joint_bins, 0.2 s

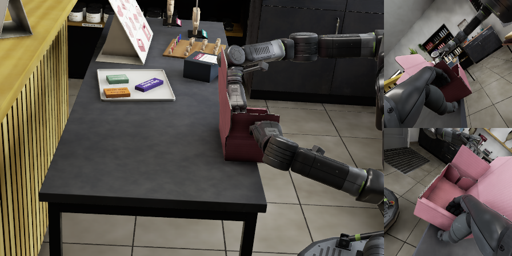R joints 92 -10 -84 45 116 -74 -59, 488 182 817, -12 -1 -99, -36 93 4, 58, tips 15 10 125, 21 83 126, 4 83 125, -12 83 121, -28 86 109. L joints -14 58 38 100 134 -82 -72, 359 389 874, 24 -56 -79, -31 73 -61, 54, tips 15 -12 124, 21 -81 125, 4 -81 125, -13 -82 122, -28 -84 109. Torso joints 180. Base. Camera 121 1846 1614, 27 -86 -43, -94 -33 7

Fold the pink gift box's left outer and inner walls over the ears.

128 128 128 128 128 128 128 174 128 128 128 128 128 128 128 128 128 128 128 128 128 128 128 146 140 105 123 140 139 126 150 128 128 128 128 128 128 128 128 128 128 128 128 128 128 128 129 128 128 128
